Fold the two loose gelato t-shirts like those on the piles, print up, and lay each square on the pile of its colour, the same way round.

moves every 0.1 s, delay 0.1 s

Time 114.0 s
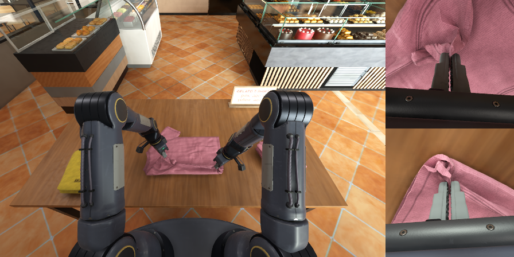C548 R532692351470595500422476442003e554563321 L462686365521598495433518572002e446565322 E500549

R500503504495516502500 L499510513496489497500
R500504505494516502500 L500510512495489497500
R501504505495516502500 L500509512495490497500
R501503504496514501500 L499508510497491498500
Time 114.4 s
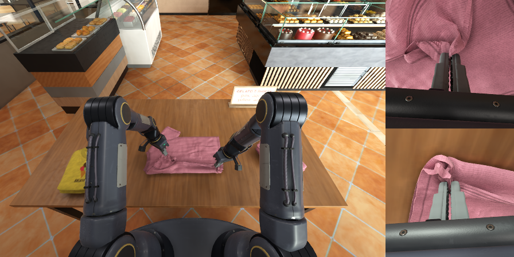C548 R532693354467595500411470465003e554566323 L462691371526596491424526559002e445572327 E500549

R501502502497511501500 L499506507498493498500
R500501501498506501500 L500502503499496499500
R500500500
hold
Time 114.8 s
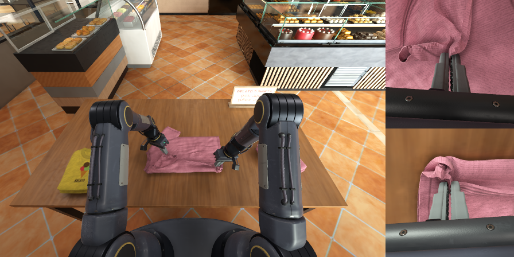C548 R533694355466594500408466481003e553567324 L462693374530595490419530550002e444577330 E500549

L500500499500500500500
hold
hold
hold
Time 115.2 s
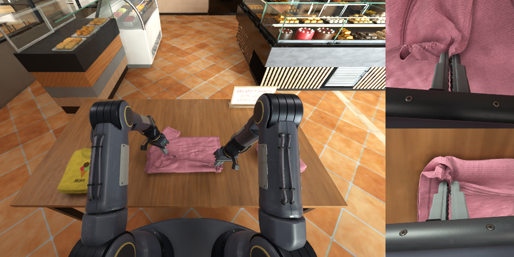C548 R533694355466594500408466481003e553567324 L462693374530595490419530550002e444577330 E500549

hold
hold
R500500499500500500510 L500499499500500500510
R500500499500500500506 L500499499500500500507
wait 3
R500499499
R500499499500500500497 L500499499500500500497
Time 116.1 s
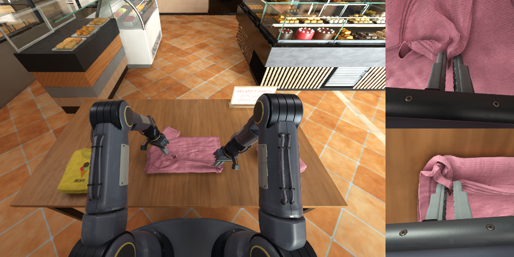C548 R533694355466594500408466481009e553567324 L462693374529595490419530550009e444577330 E500549

hold
R500499499500500500505 L500499499500500500506
hold
hold
